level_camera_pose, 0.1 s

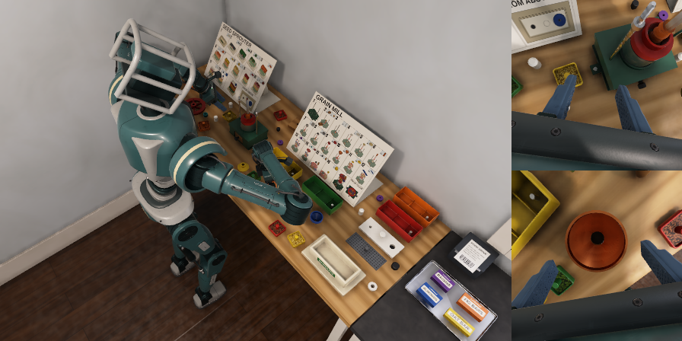R 63 1256 903, 20 98 3, 15 0 -99, 110. L -155 1225 1323, 56 82 8, 15 0 -99, 53. Base. Camera 1371, 0 79 61, 100 0 0
R516814476520598503515500401110 L461806581556582508515500401053 B500500500

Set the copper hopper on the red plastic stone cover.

R516817476520598503515500401110 L461806581556582509515500401053
